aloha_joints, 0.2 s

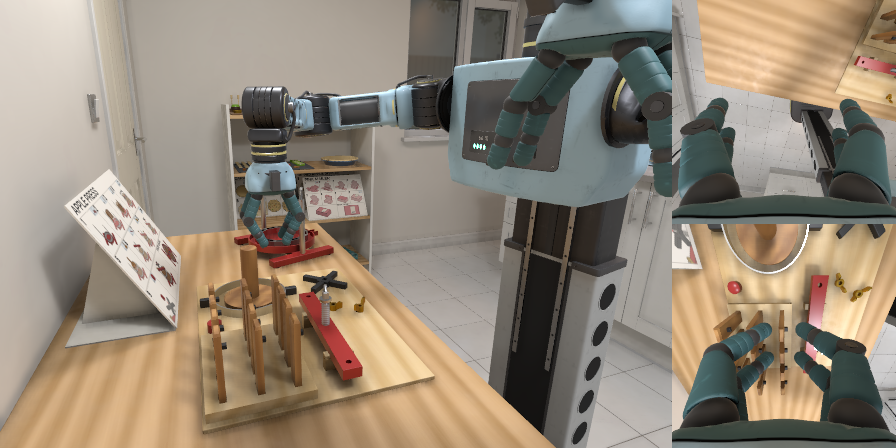R joints 80 47 -79 101 -96 96 66, 480 -189 983, -1 0 -100, -98 21 1, 24, tips 19 -20 131, 19 20 131, -19 20 131, -19 -20 131. L joints 126 66 -99 108 -68 108 -45, 409 292 1167, 0 0 -100, 0 -100 0, 112, tips 19 66 131, 19 -66 131, -19 -66 131, -19 66 131. Torso joints 720. Base. Camera 744 470 1212, -49 -82 -28, -86 51 0
[2.191, 1.148, -1.720, 1.891, -1.192, 1.883, -0.787, 1.00, 0.019, 0.066, 0.131, 0.019, -0.066, 0.131, -0.019, -0.066, 0.131, -0.019, 0.066, 0.131, 1.404, 0.814, -1.377, 1.768, -1.668, 1.669, 1.147, 0.21, 0.019, -0.020, 0.131, 0.019, 0.020, 0.131, -0.019, 0.020, 0.131, -0.019, -0.020, 0.131, 0.720, 0.000, 0.000, 0.000]

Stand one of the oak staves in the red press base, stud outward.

[2.191, 1.149, -1.720, 1.893, -1.192, 1.883, -0.787, 1.00, 0.019, 0.066, 0.131, 0.019, -0.066, 0.131, -0.019, -0.066, 0.131, -0.019, 0.066, 0.131, 1.373, 0.823, -1.392, 1.780, -1.699, 1.630, 1.148, 0.21, 0.019, -0.020, 0.130, 0.019, 0.020, 0.131, -0.019, 0.020, 0.131, -0.019, -0.020, 0.131, 0.720, 0.000, 0.000, 0.000]
